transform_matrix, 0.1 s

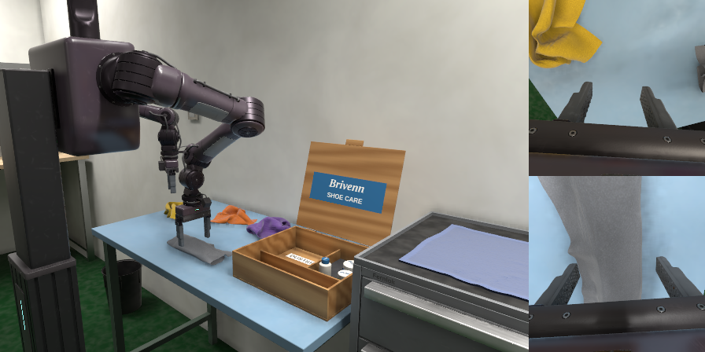R 340 -30 49, 0 -1 -100, -100 0 0, 96. L 442 255 157, 1 0 -100, -42 -91 0, 60. Base. Camera -363 -1035 523, 71 68 -21, 69 -72 0
right matrix: -0.001 -1.000 0.001 0.340 -1.000 0.001 -0.006 -0.030 0.006 -0.001 -1.000 0.049; gripper: 0.096
left matrix: 0.907 -0.420 0.006 0.442 -0.420 -0.907 -0.001 0.255 0.006 -0.001 -1.000 0.157; gripper: 0.060
base: 0.000 0.000 0.000

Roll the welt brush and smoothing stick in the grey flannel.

right matrix: -0.001 -1.000 0.003 0.341 -1.000 0.001 -0.004 -0.029 0.004 -0.003 -1.000 0.025
left matrix: 0.907 -0.420 0.006 0.441 -0.420 -0.907 -0.001 0.255 0.006 -0.002 -1.000 0.157
